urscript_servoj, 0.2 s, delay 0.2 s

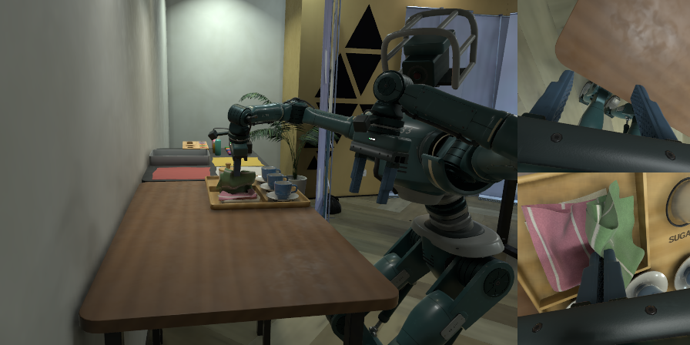R joints 106 40 -103 84 -91 102 -140, 524 -289 902, 0 -32 -95, 2 -95 32, 3. L joints 123 78 -92 128 -73 103 -107, 333 309 985, 17 0 -99, 34 -94 6, 66. Torso joints 262. Base. Camera 693 1033 1185, -18 -96 -21, -98 18 2
servoj([1.8456, 0.6955, -1.7901, 1.4726, -1.5958, 1.7758, -2.4360]) # right
rq_move(248) # right
servoj([2.1535, 1.3570, -1.6050, 2.2377, -1.2672, 1.8061, -1.8750]) # left
rq_move(102) # left
set_torso([0.262])
set_base([0.000, 0.000, 0.0000])

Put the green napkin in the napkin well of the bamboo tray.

servoj([1.8117, 0.5669, -1.8445, 1.4586, -1.6611, 1.8100, -2.3130]) # right
rq_move(243) # right
servoj([2.1530, 1.3576, -1.6052, 2.2373, -1.2676, 1.8055, -1.8760]) # left
